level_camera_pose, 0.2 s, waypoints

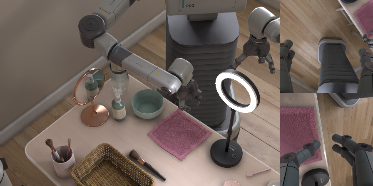R 149 1462 1207, 22 97 11, 71 -24 67, 23, tips 0 -21 145, 12 19 147, -12 19 147. L 365 1266 1208, 0 100 0, -100 0 -4, 126, tips 0 75 145, 12 -74 147, -12 -74 147. Camera 1543, -3 75 66, 100 4 0
R537866552522597511571476567023t500500500i500500500m500500500 L591817552500600500400500496126t500500500i500500500m500500500

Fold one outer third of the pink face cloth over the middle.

R540869550513599507571486569023t500500501
